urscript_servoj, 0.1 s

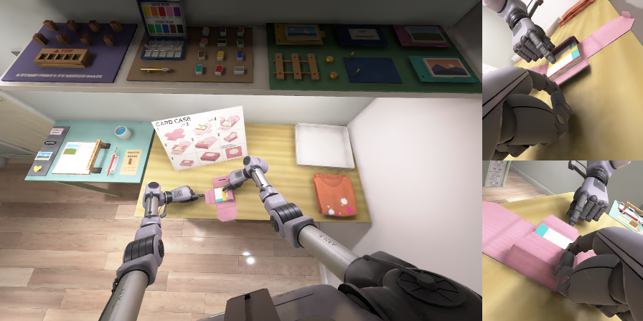R joints 22 -10 46 42 -74 -94, 423 -23 6, -13 20 -97, 7 98 19, 0, tips 33 79 95, 27 111 121, 5 40 64, -11 38 58, -27 36 55. L joints 24 12 36 67 -78 -117, 422 219 -11, 2 -29 -96, -8 95 -29, 0, tips 33 -78 94, 27 -111 121, 5 -40 64, -11 -38 58, -27 -36 55. Torso joints 680. Base. Camera 215 -13 927, 36 -9 -93, -24 -97 0
servoj([0.3797, -0.1697, 0.8087, 0.7276, -1.2975, -1.6386]) # right
rq_move(255) # right
set_thumb([0.033, 0.079, 0.095]) # right
set_index([0.027, 0.111, 0.121]) # right
set_middle([0.005, 0.040, 0.064]) # right
set_ring([-0.011, 0.038, 0.058]) # right
set_little([-0.027, 0.036, 0.055]) # right
servoj([0.4158, 0.2008, 0.6320, 1.1761, -1.3566, -2.0413]) # left
rq_move(255) # left
set_thumb([0.033, -0.078, 0.094]) # left
set_index([0.027, -0.111, 0.121]) # left
set_middle([0.005, -0.040, 0.064]) # left
set_ring([-0.011, -0.038, 0.058]) # left
set_little([-0.027, -0.036, 0.055]) # left
set_torso([0.680])
set_base([0.000, 0.000, 0.0000])

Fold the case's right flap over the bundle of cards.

servoj([0.3726, -0.1696, 0.8081, 0.7039, -1.2873, -1.6360]) # right
set_index([0.026, 0.098, 0.124]) # right
set_little([-0.026, 0.036, 0.055]) # right
servoj([0.4105, 0.1976, 0.6219, 1.2088, -1.3462, -2.0534]) # left
set_index([0.027, -0.110, 0.121]) # left
set_base([0.000, 0.000, -0.0003])
